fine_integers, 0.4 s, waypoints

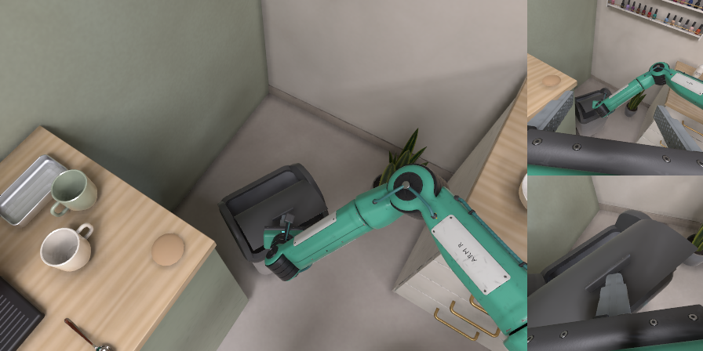R 675 -376 543, 41 -66 -63, -85 -53 0, 0. L 455 52 1116, 37 -85 -37, -91 -41 4, 110. Camera 436 -49 1641, 31 -34 -89, -83 -56 -7
67480,-37589,54318,21983,-12143,10420,0,45463,5152,111640,18455,-11579,12167,11000

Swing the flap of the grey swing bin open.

69221,-38521,57944,22106,-12229,10312,0,45483,5139,111629,18455,-11583,12171,11000
